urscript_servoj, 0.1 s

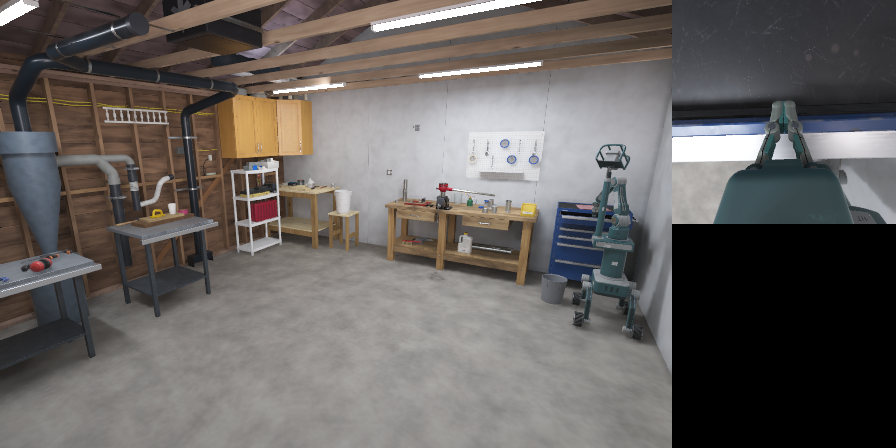R joints -25 14 126 -47 17 -113, 470 167 95, 51 0 -86, 1 -100 0, 0. Base. Camera -4021 537 932, 82 53 -24, 54 -84 -1
servoj([-0.4434, 0.2430, 2.1968, -0.8129, 0.2988, -1.9678])
rq_move(255)
set_base([0.000, 0.000, 0.0000])

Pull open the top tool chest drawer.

servoj([-0.4733, 0.1993, 2.2656, -0.8761, 0.2990, -1.8772])
